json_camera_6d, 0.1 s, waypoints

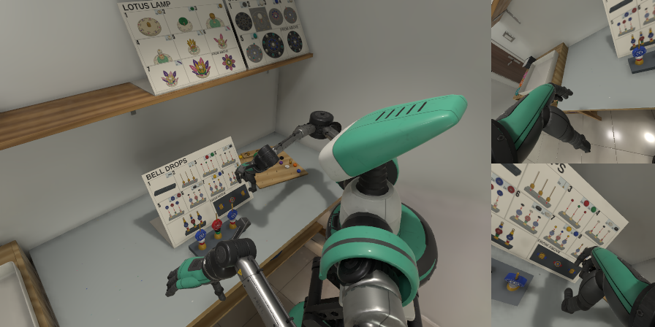R -1 93 1161, -2 83 56, -61 -46 65, 33, tips 16 15 110, 15 82 116, 6 43 75, -10 40 66, -21 39 59. L -113 306 707, 0 83 56, 95 17 -26, 96, tips 15 12 123, 21 -106 124, 4 -106 125, -13 -107 122, -28 -104 102. Base. Camera 883, 0 -83 -56
{"right": {"position": [-0.001, 0.093, 1.161], "rotation": [-0.794, 0.328, -0.511, -0.607, -0.457, 0.650], "gripper": 0.033, "thumb": [0.016, 0.015, 0.110], "index": [0.015, 0.082, 0.116], "middle": [0.006, 0.043, 0.075], "ring": [-0.010, 0.040, 0.066], "little": [-0.021, 0.039, 0.059]}, "left": {"position": [-0.113, 0.306, 0.707], "rotation": [0.315, -0.532, 0.786, 0.949, 0.173, -0.263], "gripper": 0.096, "thumb": [0.015, 0.012, 0.123], "index": [0.021, -0.106, 0.124], "middle": [0.004, -0.106, 0.125], "ring": [-0.013, -0.107, 0.122], "little": [-0.028, -0.104, 0.102]}, "base": [0.000, 0.000, 0.000]}

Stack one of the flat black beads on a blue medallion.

{"right": {"position": [0.037, 0.067, 1.227], "rotation": [-0.761, 0.354, -0.544, -0.649, -0.437, 0.623], "gripper": 0.024, "thumb": [0.016, 0.021, 0.106], "index": [0.016, 0.076, 0.107], "middle": [0.006, 0.043, 0.075], "ring": [-0.010, 0.040, 0.065], "little": [-0.021, 0.039, 0.060]}, "left": {"position": [-0.112, 0.307, 0.707], "rotation": [0.313, -0.535, 0.785, 0.950, 0.178, -0.258], "gripper": 0.096, "thumb": [0.015, 0.012, 0.123], "index": [0.021, -0.106, 0.124], "middle": [0.004, -0.106, 0.125], "ring": [-0.013, -0.107, 0.122], "little": [-0.028, -0.104, 0.102]}, "base": [0.000, 0.000, 0.000]}
